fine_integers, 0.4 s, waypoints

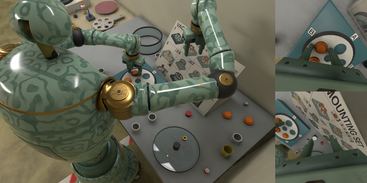R 481 -376 261, 0 -1 -100, 53 -85 1, 54. L 420 -98 70, 1 0 -100, 0 -100 0, 54. Base. Camera -178 -450 842, 51 29 -81, 43 -90 -6
48072,-37574,26085,30072,8701,-20,5368,41974,-9835,7025,-31390,-4,-192,5373,0,0,0

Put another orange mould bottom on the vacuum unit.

46881,-40229,26428,30070,8701,-21,6168,41956,-9583,8797,-31396,1,-188,5373,19,-12,5
